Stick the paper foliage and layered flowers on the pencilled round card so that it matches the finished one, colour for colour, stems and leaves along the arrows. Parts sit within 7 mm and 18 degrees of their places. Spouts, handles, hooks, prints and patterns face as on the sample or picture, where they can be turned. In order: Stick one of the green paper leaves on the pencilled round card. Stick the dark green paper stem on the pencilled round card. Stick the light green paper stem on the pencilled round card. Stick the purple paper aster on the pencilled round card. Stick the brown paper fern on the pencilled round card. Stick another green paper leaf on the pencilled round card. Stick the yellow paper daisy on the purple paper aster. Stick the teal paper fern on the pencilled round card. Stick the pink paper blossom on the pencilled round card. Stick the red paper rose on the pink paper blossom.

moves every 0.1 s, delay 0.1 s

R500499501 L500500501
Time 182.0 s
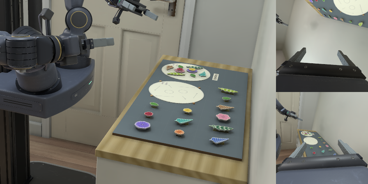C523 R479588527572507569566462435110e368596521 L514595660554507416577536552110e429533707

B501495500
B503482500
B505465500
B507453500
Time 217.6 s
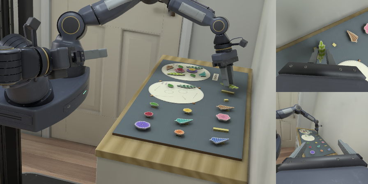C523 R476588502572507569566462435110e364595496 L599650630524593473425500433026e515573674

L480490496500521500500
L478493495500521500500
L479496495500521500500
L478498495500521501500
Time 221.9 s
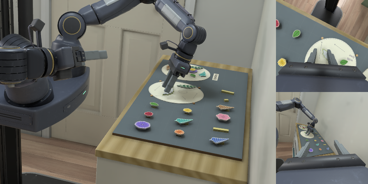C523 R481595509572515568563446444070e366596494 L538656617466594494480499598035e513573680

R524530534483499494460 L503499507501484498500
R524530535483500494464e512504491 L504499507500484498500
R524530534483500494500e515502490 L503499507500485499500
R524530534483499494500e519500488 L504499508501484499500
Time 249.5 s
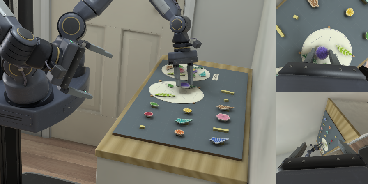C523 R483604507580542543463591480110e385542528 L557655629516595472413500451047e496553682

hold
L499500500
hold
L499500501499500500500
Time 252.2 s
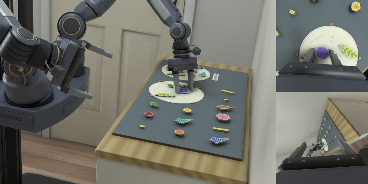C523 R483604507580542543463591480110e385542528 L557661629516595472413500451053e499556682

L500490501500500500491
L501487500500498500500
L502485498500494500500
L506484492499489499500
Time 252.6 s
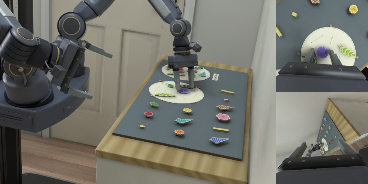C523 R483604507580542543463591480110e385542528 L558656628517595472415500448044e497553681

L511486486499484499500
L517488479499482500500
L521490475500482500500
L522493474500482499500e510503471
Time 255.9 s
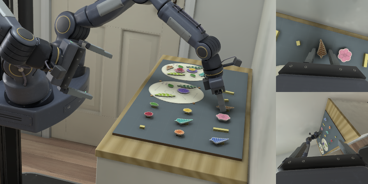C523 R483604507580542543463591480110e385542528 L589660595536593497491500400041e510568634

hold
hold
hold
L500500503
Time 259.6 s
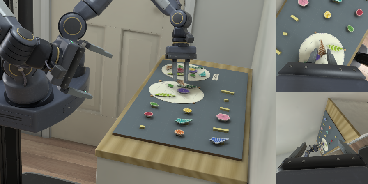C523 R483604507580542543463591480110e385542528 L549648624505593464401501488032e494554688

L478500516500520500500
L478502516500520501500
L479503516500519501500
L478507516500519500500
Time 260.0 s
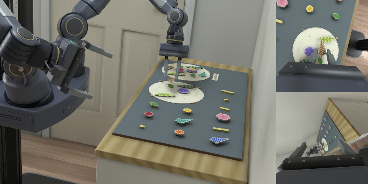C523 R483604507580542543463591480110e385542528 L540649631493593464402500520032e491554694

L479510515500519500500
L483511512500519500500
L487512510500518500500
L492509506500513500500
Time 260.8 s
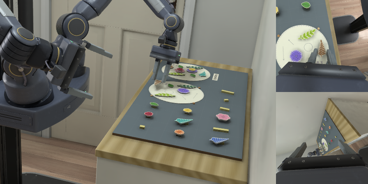C523 R483604507580542543463591480110e385542528 L532655636482593468414500550032e492558698

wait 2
L500506501
L500512501
L499513500
L499510500
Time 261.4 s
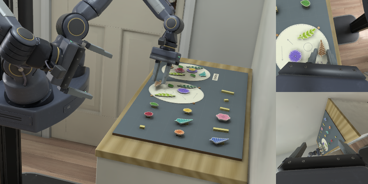C523 R483604507580542543463591480110e385542528 L532659637482593468414500550032e494560698

L499506500
L499503501
L499502501
L499502501501500500504
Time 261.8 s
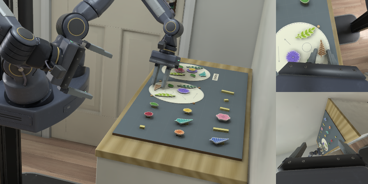C523 R483604507580542543463591480110e385542528 L532661636482593468414500550033e495561698

hold
hold
hold
L499499500
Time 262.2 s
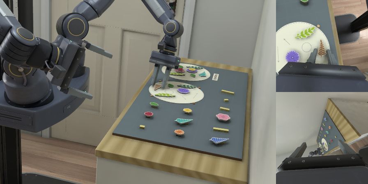C523 R483604507580542543463591480110e385542528 L532661637482593469414500550037e495561697

hold
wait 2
L500498501
L500496501
L499492500
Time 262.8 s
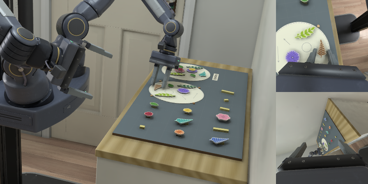C523 R483604507580542543463591480110e385542528 L532661637482593469414500550037e495560697

L499489500500500500496
L499487499500497500500
L500485498500494499500
L499485493500488499500
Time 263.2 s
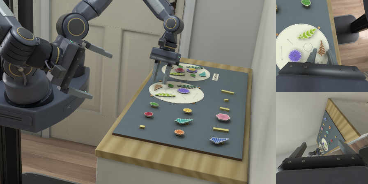C523 R483604507580542543463591480110e385542528 L532656636483593468412500547033e492557697

L498486487500483500500
L496488481500480500500
L496489477501480500500
L495492475501480500500
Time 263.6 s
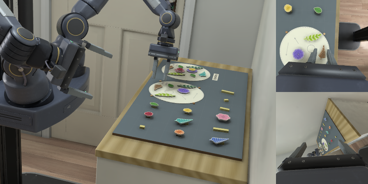C523 R483604507580542543463591480110e385542528 L531650628493594466402500519033e488552693

L496496476501480500500
L496498476501480499500
L496498476501480500500
L496499476500480500500
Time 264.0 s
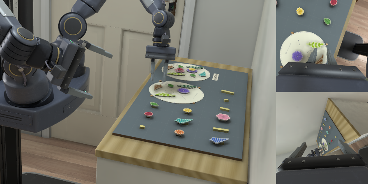C523 R483604507580542543463591480110e385542528 L530650618503594467400500491033e487547685

L496499477500479500500
L495499477501480500500
L495499476501480500500
L496500477501480500500
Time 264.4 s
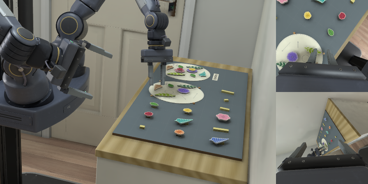C523 R483604507580542543463591480110e385542528 L528650608512595470407500463033e487544676

L496500477500480500500
L495500478500480501500e499495473
L495501478501480501500e499496471
L496503478501479500500
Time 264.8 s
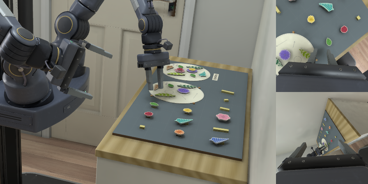C523 R483604507580542543463591480110e385541528 L527650598519595476421500439033e487542664

L496505479500480500500
L496506484500481500500
L497506489500482501500
L498504493500487501500
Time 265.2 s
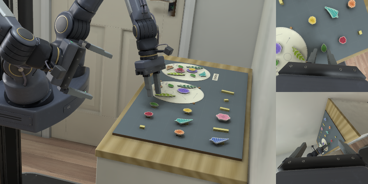C523 R483604507580542543463591480110e385541528 L526653592524595481438500422033e485541651

L499503497500492500500
hold
L499500501500499500500
L499500502
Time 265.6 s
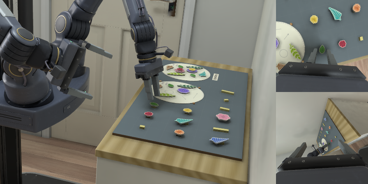C523 R483604507580542543463591480110e385541528 L526654591525595483443500418033e484541647

hold
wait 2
L500506499500501500500
L501512498
L502513498
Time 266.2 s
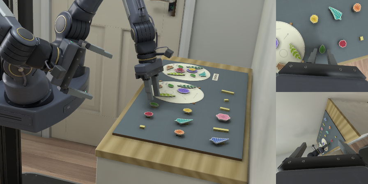C523 R483604507580542543463591480110e385541528 L526655591524595483443500418033e486542646

L502511498
L502508499
L501505500
hold
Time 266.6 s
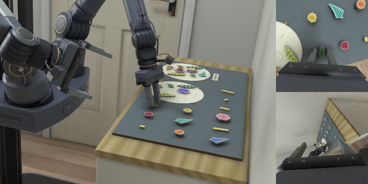C523 R483604507580542543463591480110e385541528 L527660590524595483443500418033e487544643

L500500501
L500500501500500500489
hold
L499499501
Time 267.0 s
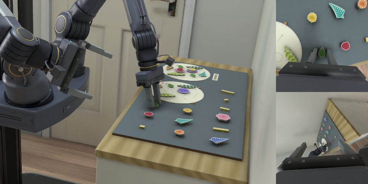C523 R483604507580542543463591480110e385542528 L527660589524596483443500418024e488544642

hold
hold
L500500503
L502500505
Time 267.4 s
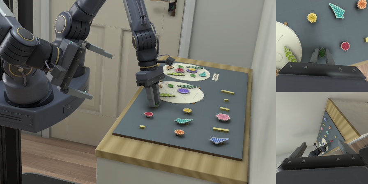C523 R483604507580542543463591480110e385541528 L527660589524595483443500418023e488544643

L503499507
L504497508500500500500
L503493506
L503489506
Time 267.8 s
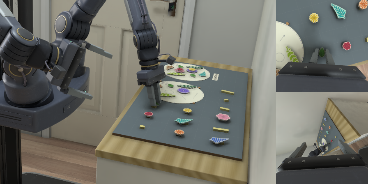C523 R483604507580542543463591480110e385542528 L529659592524595483443500418022e488543645

L501491503
hold
hold
L499500501
L499499501
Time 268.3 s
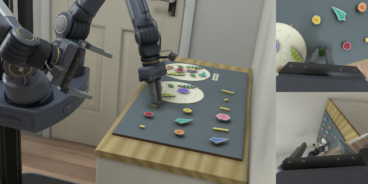C523 R483604507580542543463591480110e385542528 L529657592524595483442500418022e487543647

L500495502500503500500
L504490504500507500500
L512488511500512500500
L521489518500516499500
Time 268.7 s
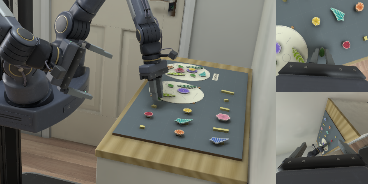C523 R483604507580542543463591480110e385541528 L532653595522596480433500426022e489543653

L531492526500518500500
L538494532500519500500
L541499535499519500500
L539504533499520500500
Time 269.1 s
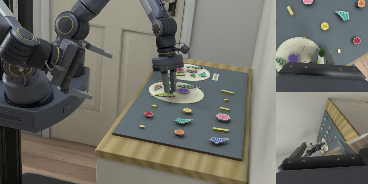C523 R483604507580542543463591480110e385541528 L545652606517595476418500443022e495548668

L532507527500519500500
L523508519500517499500
L513506511500512499500
L505504506500507499500
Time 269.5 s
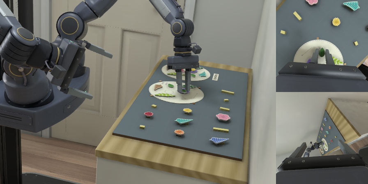C523 R483604507580542543463591480110e385542528 L556655614511595472407500463022e502556676

L501502502
L500501501500501500500
hold
hold
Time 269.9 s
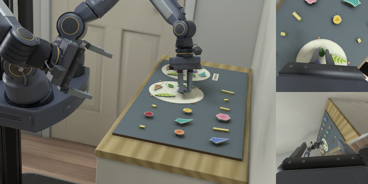C523 R483604507580542543463591480110e385542528 L556656615510595472406500466022e503557677

hold
L499506500
L499512500
L499513500
L499509501
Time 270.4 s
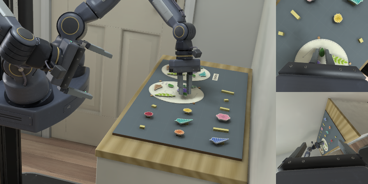C523 R483604507580542543463591480110e385542528 L556660614510595472406500466022e504559676

L499505501
L499503501
L499502500
L499501501500500500504
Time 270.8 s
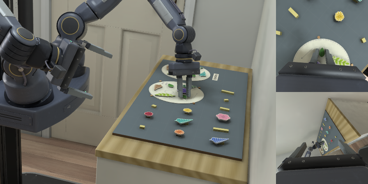C523 R483604507580542543463591480110e385542528 L556661614510595472406500466023e505559676

hold
hold
hold
L500499500
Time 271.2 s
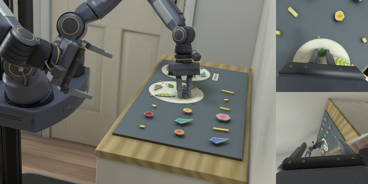C523 R483604507580542543463591480110e385542528 L556661614510595472406500466027e505559676

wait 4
L499497501
L499495501
L499493501
L499490500500499500514
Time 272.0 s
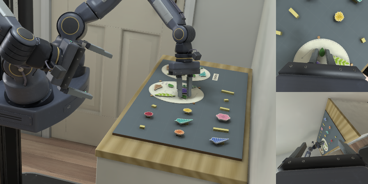C523 R483604507580542543463591480110e385542528 L556660615510595472406500466027e504559676

L500487498500497500500
L500485495500494499500
L499486486500488499500
L498486475499483499500
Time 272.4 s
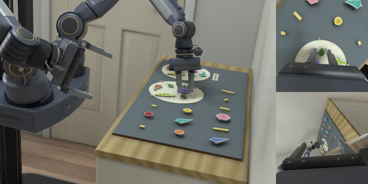C523 R483604507580542543463591480110e385542528 L556655612513595473410501457041e502555673

L497489463499482500500
L497492457499481500500
L497497454499481499500
L497500456499481498500
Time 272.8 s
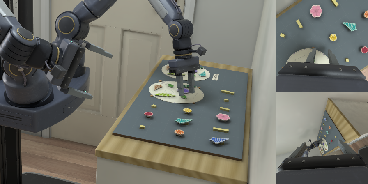C523 R483604507580542543463591480110e385542528 L555652593522595477426500433041e501552658

L497503464499481499500
L499504474499482499500
L499503485499487499500
L499502493499493499500
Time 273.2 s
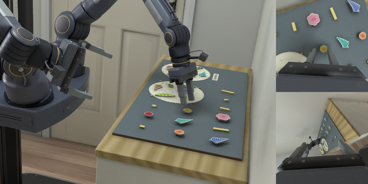C523 R483604507580542543463591480110e385542528 L555653583527594481442501419041e499552644

hold
hold
hold
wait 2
L501506499
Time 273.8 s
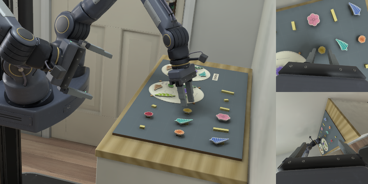C523 R483604507580542543463591480110e385542528 L555654583528594481443500418041e498552643

L503512498500500501500
L504514498
L503512499e508509497
L501508499e506506498
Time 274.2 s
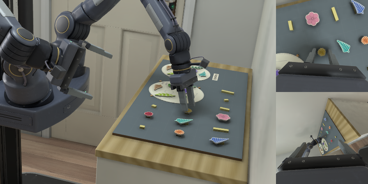C523 R483604507580542543463591480110e385542528 L557659581527594481443500418041e501555641

L501506500e504505498
Le501502499
hold
hold
